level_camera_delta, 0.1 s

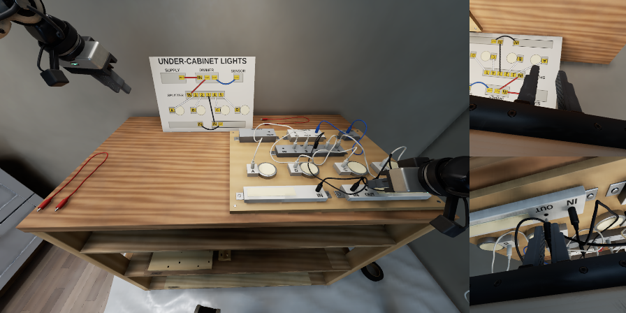R 376 326 264, -1 82 57, -100 0 -2, 11. L -322 144 460, 14 82 56, -97 0 23, 26. Base. Head 8 41. Camera 400, 0 66 75, 100 0 0

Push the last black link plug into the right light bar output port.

R500504500501500500490 B500500500
